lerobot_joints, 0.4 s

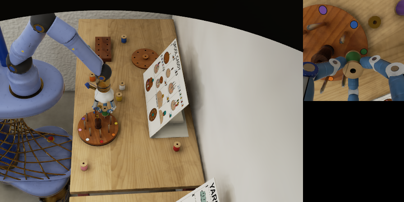R joints 27 24 11 120 -8 36 -38, 436 -117 96, 1 -1 -100, 88 48 0, 26, tips 0 -21 146, 18 10 146, -18 10 147. Torso joints 534. Base. Camera 482 -1202 1512, 10 62 -78, 100 -7 7
{"j1.pos": 26.8, "j2.pos": 24.4, "j3.pos": 11.3, "j4.pos": 119.8, "j5.pos": -8.5, "j6.pos": 35.9, "j7.pos": -38.0, "grip.pos": 18, "thumb_x.pos": 0.0, "thumb_y.pos": -21.4, "thumb_z.pos": 146.1, "index_x.pos": 17.6, "index_y.pos": 10.1, "index_z.pos": 146.2, "middle_x.pos": -18.2, "middle_y.pos": 10.2, "middle_z.pos": 146.5, "t1.pos": 533.8, "forward.pos": 0.0, "left.pos": 0.0, "turn_left.pos": 0.0}

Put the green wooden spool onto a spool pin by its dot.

{"j1.pos": 25.7, "j2.pos": 28.1, "j3.pos": 10.1, "j4.pos": 120.6, "j5.pos": -9.9, "j6.pos": 31.2, "j7.pos": -36.8, "grip.pos": 8, "thumb_x.pos": 0.0, "thumb_y.pos": -11.6, "thumb_z.pos": 141.9, "index_x.pos": 5.1, "index_y.pos": 3.4, "index_z.pos": 140.1, "middle_x.pos": -5.4, "middle_y.pos": 2.8, "middle_z.pos": 140.3, "t1.pos": 533.9, "forward.pos": 0.1, "left.pos": 0.0, "turn_left.pos": 0.0}
